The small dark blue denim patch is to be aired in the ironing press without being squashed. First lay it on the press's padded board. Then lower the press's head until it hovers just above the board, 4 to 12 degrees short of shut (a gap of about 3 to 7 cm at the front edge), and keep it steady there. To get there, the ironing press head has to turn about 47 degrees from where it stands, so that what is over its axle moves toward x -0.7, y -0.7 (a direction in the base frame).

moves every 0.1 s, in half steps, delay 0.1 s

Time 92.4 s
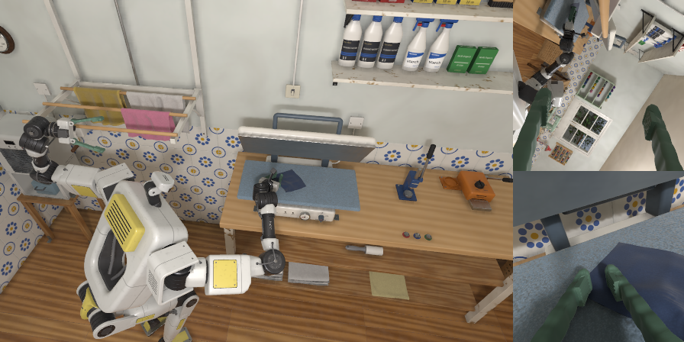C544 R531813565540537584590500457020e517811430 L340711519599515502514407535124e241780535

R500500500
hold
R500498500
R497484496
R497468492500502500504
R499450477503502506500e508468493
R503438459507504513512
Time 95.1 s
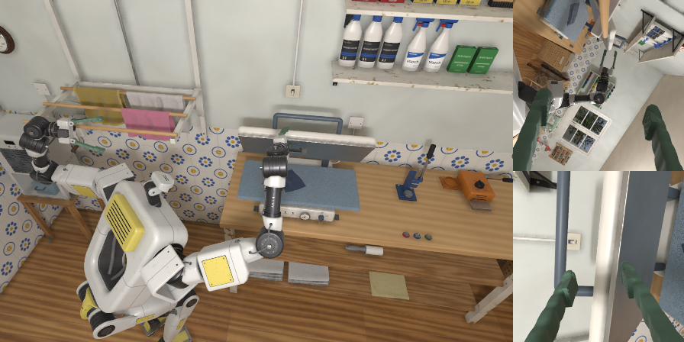C544 R535724538526531592521591464059e513753421 L340711519599515502514407535124e241780535

R493436521509506525500
R494452515508504520500
R498474508
R501492503501502503500
hold
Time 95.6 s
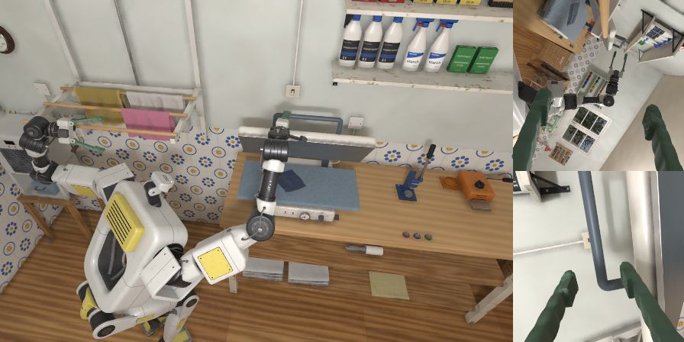C544 R533707544522529593497596471059e505741429 L340711519599515502514407535124e241780535

hold
R507506522
R513512545502500501497
R515520566
R517522575500500500491
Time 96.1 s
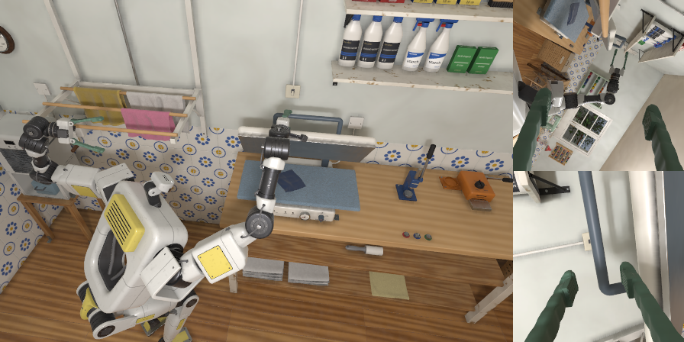C544 R535708548522529593496596471059e504741433 L340711519599515502514407535124e241780535

R516520569
R513516557501500498495
R510512541
R508510527
R504504513
